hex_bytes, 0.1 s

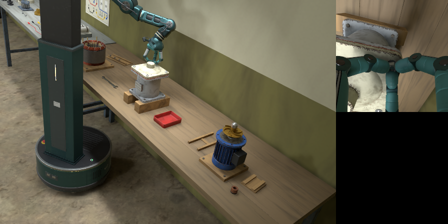R 15 762 1833, -1 100 -1, 93 1 36, 7, tips 0 -13 136, 13 7 136, -7 4 136. Base. Camera 986, 7 51 86, 99 -13 0

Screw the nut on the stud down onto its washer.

80A8047FA7F97F66E8F238007DE80E8268138137D981381A800800800
